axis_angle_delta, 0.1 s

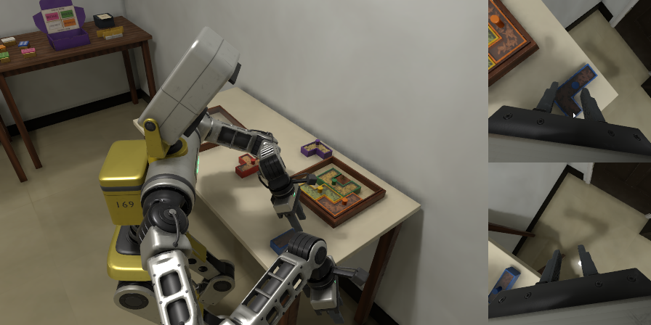R 430 -330 147, 40 -8 -91, -20 -98 0, 33. L 397 -24 105, 42 -14 -90, -32 -95 0, 44. Base. Camera 208 -778 917, 3 79 -61, 100 -4 -1

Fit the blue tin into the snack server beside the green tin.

right position: 0.0 0.0 0.0
left position: -1.0 -1.3 -1.1; rotation: 0.00 0.13 0.99 4.8
base: 0.0 0.0 0.0
